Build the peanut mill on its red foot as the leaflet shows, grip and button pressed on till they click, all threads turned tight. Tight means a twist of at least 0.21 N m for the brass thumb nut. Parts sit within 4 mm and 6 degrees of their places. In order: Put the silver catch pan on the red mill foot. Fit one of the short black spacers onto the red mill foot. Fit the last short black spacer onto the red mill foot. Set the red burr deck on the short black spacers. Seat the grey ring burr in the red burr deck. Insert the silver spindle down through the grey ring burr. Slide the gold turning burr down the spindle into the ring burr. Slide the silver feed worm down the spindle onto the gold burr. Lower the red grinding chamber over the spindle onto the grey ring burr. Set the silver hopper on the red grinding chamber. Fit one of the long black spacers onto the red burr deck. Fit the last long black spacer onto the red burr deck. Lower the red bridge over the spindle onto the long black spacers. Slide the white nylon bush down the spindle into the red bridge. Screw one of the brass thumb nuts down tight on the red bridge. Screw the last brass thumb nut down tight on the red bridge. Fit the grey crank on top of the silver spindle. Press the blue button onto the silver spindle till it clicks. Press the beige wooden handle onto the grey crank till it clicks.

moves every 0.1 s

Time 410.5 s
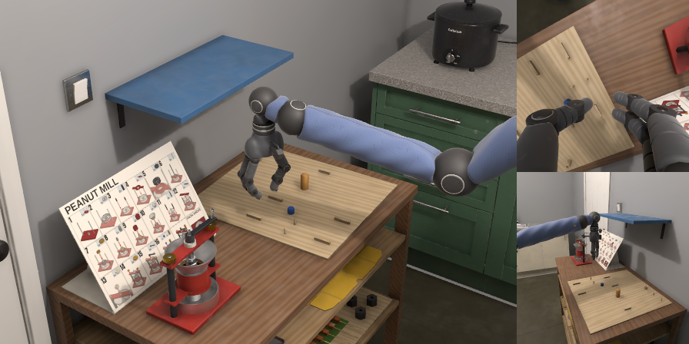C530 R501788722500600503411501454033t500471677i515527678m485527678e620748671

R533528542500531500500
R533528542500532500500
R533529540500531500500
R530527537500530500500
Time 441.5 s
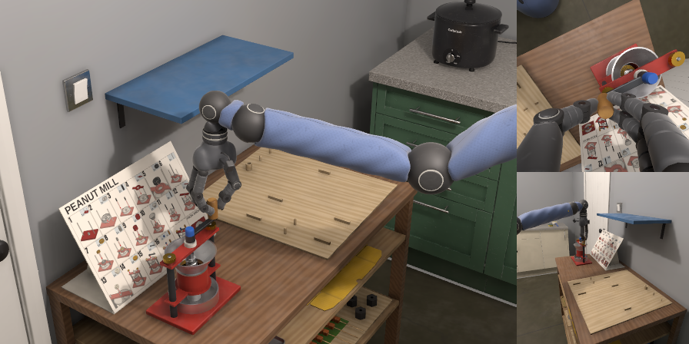C530 R469769672494600496411493455011t500482675i515516677m485517678e598731647

R502504499t500501500i500499500m500499500
Rt500499500i500501500m500501500
R501500499t500498500i500503500m500503500
Rt500497500i500504500m500504500
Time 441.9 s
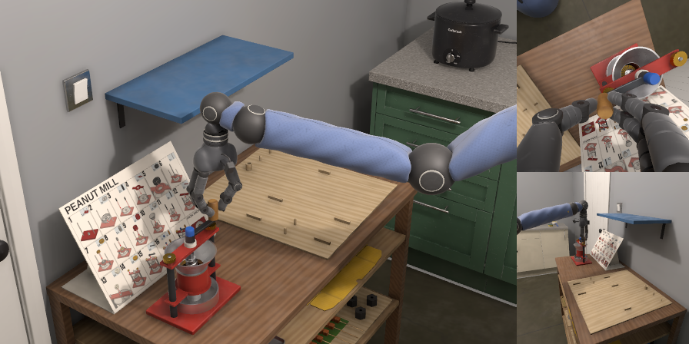C530 R469770672494600496411493455015t500480676i515517677m485519679e599731647

R501498499t500492500i500509500m500509499
R501486499t500490500i500511500m500510499
R501473499t500494501i500508501m500506500
R501470499i500503501
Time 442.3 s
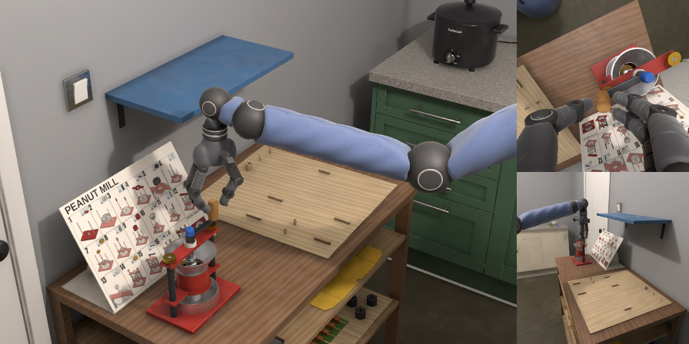C530 R469765673494600496411493455034t500471676i515527678m485528678e598730648

R502476499
R501485499m500499500
hold
hold
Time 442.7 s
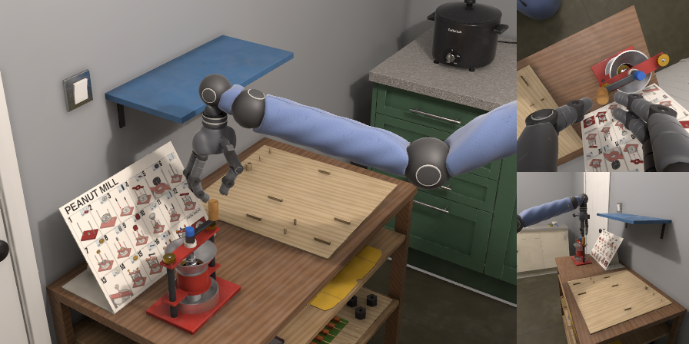C530 R469759673494600496411493455034t500471677i515528678m485528678e597728648

R506495497501500503500t500496500i500504500m500504500
R512490494503500506500t500490500i500510500m500510500
R521485491505500510500m500509500
R529479488506500514500
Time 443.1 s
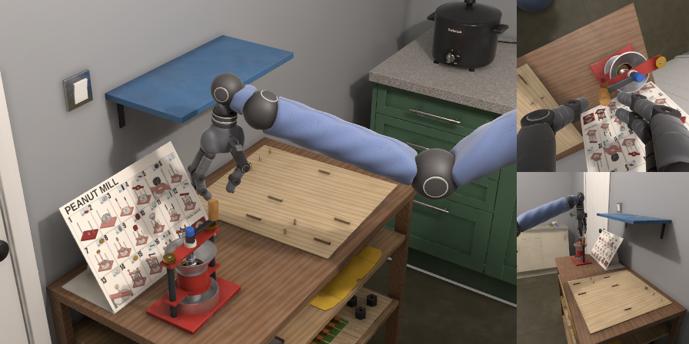C530 R474756671485599500412487454049t500463677i515535678m485535678e604738648

R535476486507500517500
R538475485508500518500
R537476485508500517500
R534478486506500515500
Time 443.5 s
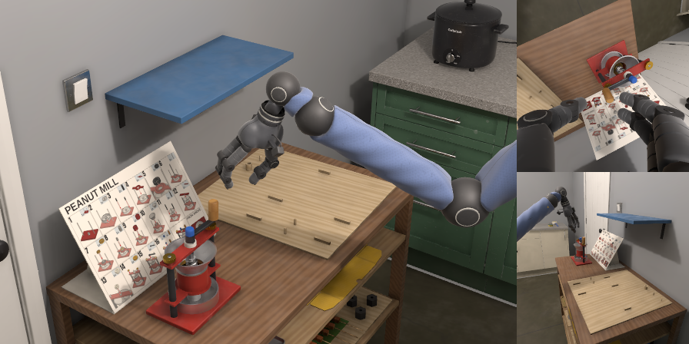C530 R489745665459591511418469452054t500461677i515537678m485537678e624758651

R527482488504500511500
R520487491503500507500
R510493494e508504508
Re501500504
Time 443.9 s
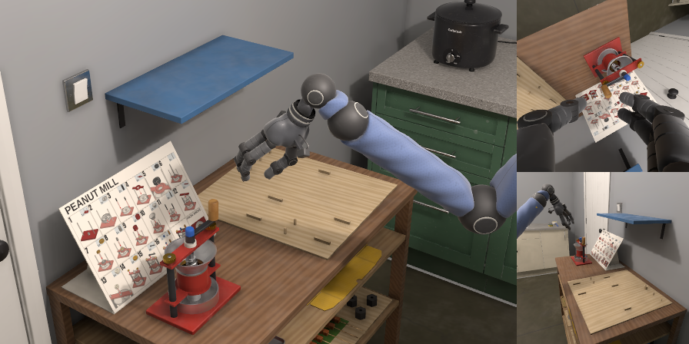C530 R497739661448584515423461450054t500461677i515537678m485537678e633764655

R501499499500500500500
hold
hold
hold
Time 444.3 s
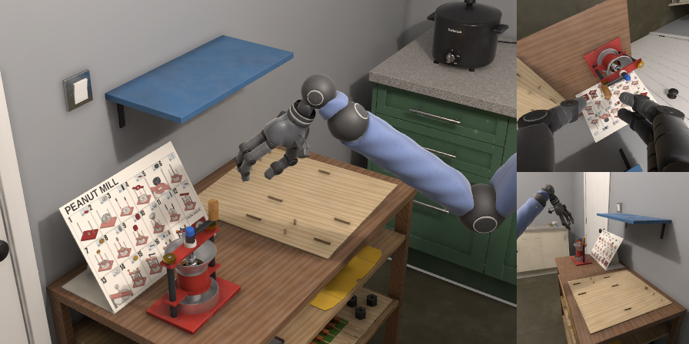C530 R497740661448584515423461450054t500461677i515537678m485537678e633764656

R501498499
hold
hold
hold
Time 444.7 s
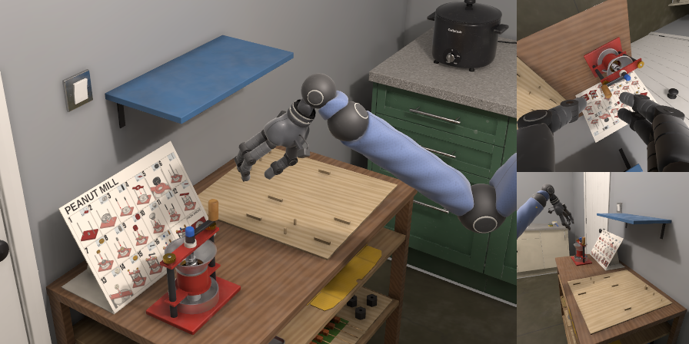C530 R497739661448584514423461450054t500461677i515537678m485537678e633764655

hold
hold
hold
hold
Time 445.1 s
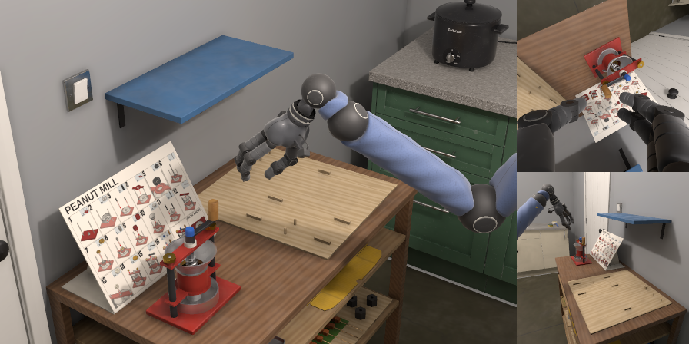C530 R497739661448584514423461450054t500461677i515537678m485537678e633764655

done
